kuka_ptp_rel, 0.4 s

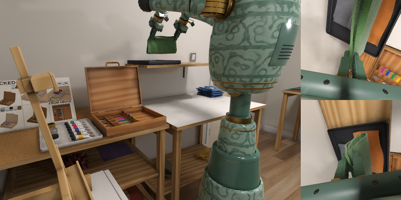R joints 93 18 -76 83 91 -108 8, 598 -70 536, 60 -1 -80, -80 2 -60, 11. L joints 101 32 -88 90 95 -93 -3, 601 151 531, 59 -1 -81, -81 2 -59, 8. Torso joints 530. Base. Camera -503 926 397, 80 -55 -23, -57 -82 0

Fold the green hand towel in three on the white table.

R: PTP_REL {A1 -1.28, A2 -2.38, A3 0.82, A4 -7.02, A5 -5.22, A6 5.12, A7 -6.57}
R: GRIP(7.6)
L: PTP_REL {A1 -1.88, A2 -2.61, A3 0.89, A4 -6.65, A5 -3.46, A6 3.43, A7 -4.86}
L: GRIP(6.6)
